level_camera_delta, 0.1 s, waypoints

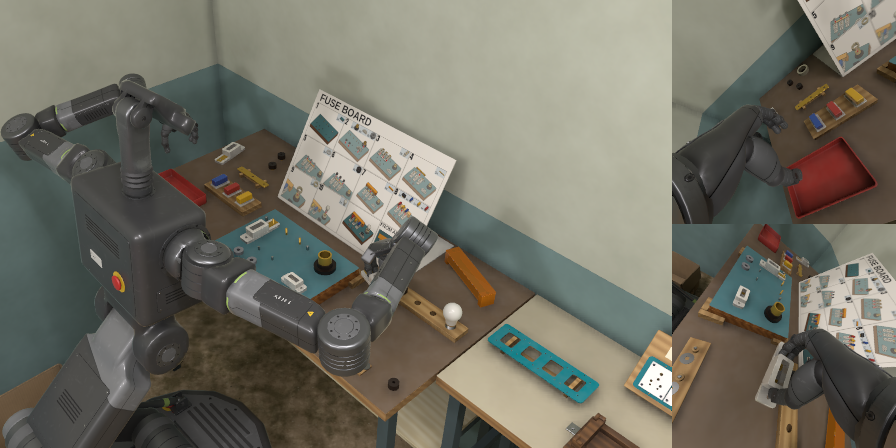R 113 1144 1249, 0 100 -1, -46 1 89, 50, tips 15 13 124, 24 78 125, 6 78 125, -10 42 56, -22 41 52. L -434 1099 1767, 0 100 0, -74 0 -67, 69, tips 15 -5 124, 24 -89 126, 6 -89 125, -10 -40 66, -22 -39 59. Base. Camera 1272, 1 62 79, 100 -1 0

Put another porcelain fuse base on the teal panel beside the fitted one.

R418489570501545499485t502527495i499487498m500487497r500502499l500501499 L500500500500500500501t501501500i500499500m500500500r500500500l500500500 B500500500
